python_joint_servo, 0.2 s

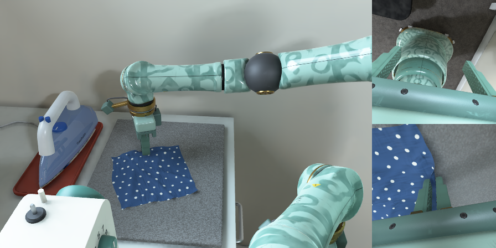R joints 74 25 -46 38 85 -107 17, 646 -352 785, 0 1 -100, 35 -94 -1, 9. L joints 95 3 -113 119 98 -86 145, 284 -20 789, -1 0 -100, 0 -100 0, 110. Torso joints 259. Camera 459 373 1384, 9 -81 -57, -99 -10 -1
right.servo_j([1.286, 0.434, -0.802, 0.669, 1.490, -1.864, 0.304])
right.gripper.move(0.009)
left.servo_j([1.658, 0.046, -1.980, 2.075, 1.708, -1.499, 2.532])
left.gripper.move(0.110)
torso.move(0.259)

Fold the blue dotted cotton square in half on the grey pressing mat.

right.servo_j([1.278, 0.437, -0.802, 0.681, 1.490, -1.863, 0.312])
right.gripper.move(0.006)
left.servo_j([1.658, 0.046, -1.979, 2.075, 1.709, -1.499, 2.532])
